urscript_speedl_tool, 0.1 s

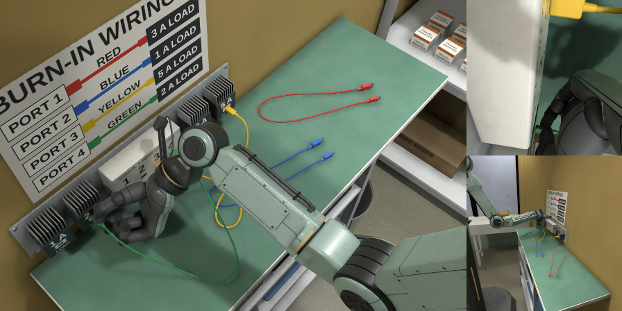R -248 844 427, -94 11 -33, 16 98 -11, 0, tips 19 45 128, 25 65 132, 8 55 76, -13 52 67. Base. Camera 928, 0 82 57, 100 0 0

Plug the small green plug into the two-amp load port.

speedl(in_tool([-0.018, 0.014, -0.010, 0.00, 0.00, 0.00]), a=5)
rq_move(255)
set_thumb([0.000, 0.000, 0.000])
set_index([0.000, 0.000, 0.000])
set_middle([0.000, 0.000, 0.000])
set_ring([0.000, 0.000, 0.000])
set_base([0.000, 0.000, 0.00])
